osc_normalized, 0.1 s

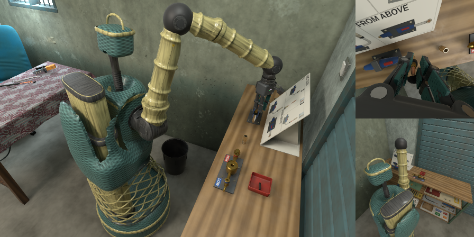R 519 -570 176, 0 0 -100, -97 25 0, 19. Base. Camera -457 -902 856, 56 53 -63, 69 -72 0

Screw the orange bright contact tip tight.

[0.018, 0.001, 0.002, -0.004, -0.005, 0.323, 0.67, 0.000, 0.000, 0.000]
